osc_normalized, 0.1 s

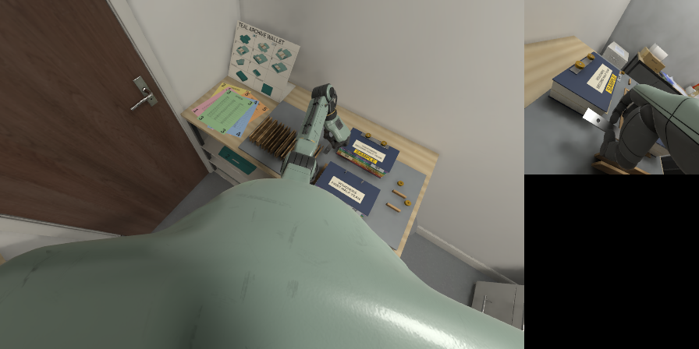R 660 -235 890, -1 -1 -100, -52 -85 2, 8, tips 23 36 129, 25 71 131, 8 55 75, -13 52 68. Base. Camera 90 11 1627, 42 8 -90, 18 -98 0

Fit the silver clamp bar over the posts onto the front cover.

[-0.008, -0.008, 0.033, -0.006, 0.005, 0.105, 1.00, 0.000, 0.000, 0.000, 0.000, 0.000, 0.000, 0.000, 0.000, 0.000, 0.000, 0.000, 0.000, 0.000, 0.000, 0.000]
